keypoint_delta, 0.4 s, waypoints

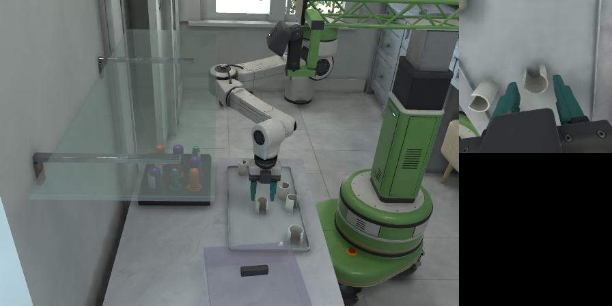R 129 857 1134, 0 100 0, -100 0 -1, 49. Base. Camera 929, 1 53 85, 100 -3 0

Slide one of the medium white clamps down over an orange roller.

R500530500501499499501499500 B500500500
